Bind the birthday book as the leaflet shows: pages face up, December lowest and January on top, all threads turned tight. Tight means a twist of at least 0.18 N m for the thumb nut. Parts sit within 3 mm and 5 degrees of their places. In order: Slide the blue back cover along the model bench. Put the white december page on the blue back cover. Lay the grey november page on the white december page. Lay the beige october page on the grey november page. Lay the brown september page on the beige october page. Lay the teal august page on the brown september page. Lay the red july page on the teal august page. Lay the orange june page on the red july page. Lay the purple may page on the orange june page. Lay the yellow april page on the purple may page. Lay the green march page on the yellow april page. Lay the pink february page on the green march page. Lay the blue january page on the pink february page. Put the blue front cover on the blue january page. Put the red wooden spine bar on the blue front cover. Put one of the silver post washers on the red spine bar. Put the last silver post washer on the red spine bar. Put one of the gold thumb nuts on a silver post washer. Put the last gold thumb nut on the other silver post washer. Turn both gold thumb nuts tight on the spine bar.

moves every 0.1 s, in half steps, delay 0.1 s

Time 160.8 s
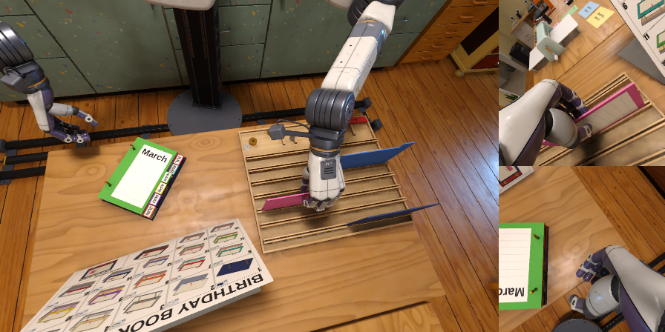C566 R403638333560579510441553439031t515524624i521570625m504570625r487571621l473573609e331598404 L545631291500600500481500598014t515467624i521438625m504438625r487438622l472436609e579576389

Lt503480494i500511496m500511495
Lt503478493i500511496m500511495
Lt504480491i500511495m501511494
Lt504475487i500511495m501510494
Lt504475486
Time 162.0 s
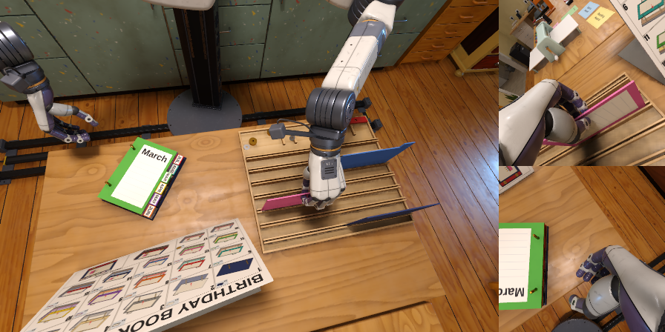C566 R403638333560579510441553439031t515524624i521570625m504570625r487571621l473573609e331598404 L545630291500600500481500598000t517457622i523445623m504445623r487443622l472441609e579576389

L498408500
L498382500
L496370500
L486370503502498502500
L466382505502496502500e480458476
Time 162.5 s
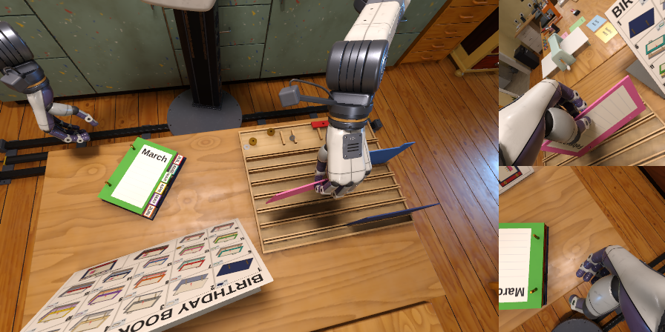C566 R403637333560579510441553439031t515524624i521570625m504570625r487571621l473573609e331599404 L545603291500600500481500598000t518456621i523444624m504445623r487443622l472441609e579569389

L429418510506488501500e467458463
L395458515510480501500
L377492517514472505500
L377506515519466508500
L383518516521464510500
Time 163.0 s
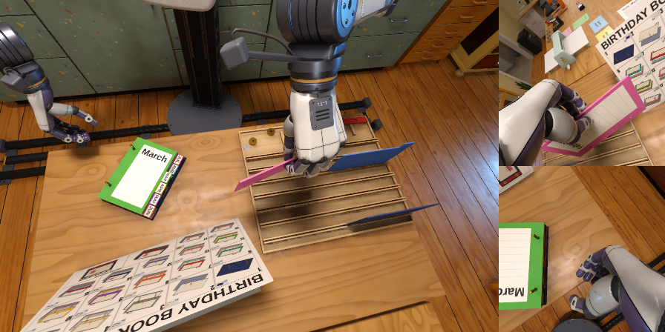C566 R403638333560579510441553439031t515524624i521570625m504570625r487571621l473573609e331599404 L522589294496600507465492593000t518456621i523444624m504445623r487443622l472441609e569561378

L383522518523464512500
L387524518524466516500e423496449
L387528516524468520500e424500455
L389534516526468526500
L391540516527470528500
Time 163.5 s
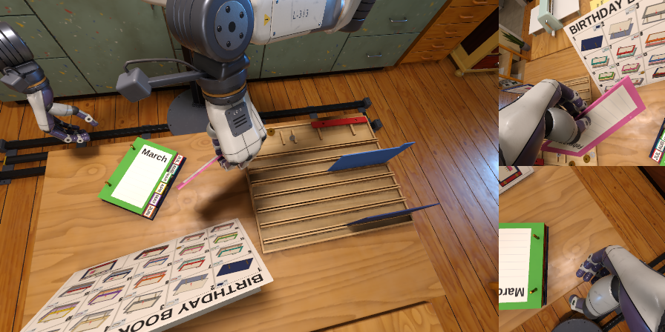C566 R403638334560579510441553439031t515524624i521570625m504570625r487571621l473573609e331599404 L492595299477595523442468575000t518456621i523444624m504445623r487443622l472441609e550560363

L395542515525474532500
L397548517523476534500
L401558517523476538500e467548487
L405570516524478542500
L417584513524478546500
